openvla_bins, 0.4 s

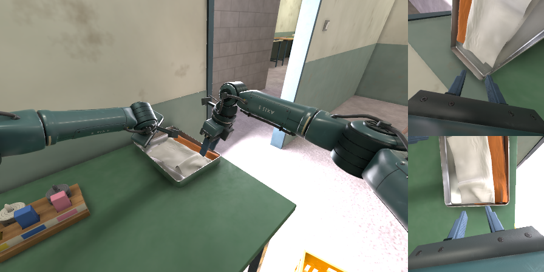R 13 43 620, -32 75 58, 60 -32 73, 42. L -191 0 680, -15 24 96, -48 83 -28, 44. Base. Head -6 31. Camera 472, 0 -85 -52

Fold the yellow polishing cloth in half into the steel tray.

115 138 72 124 118 92 101 107 142 70 79 124 120 102 128 128 128 128 128
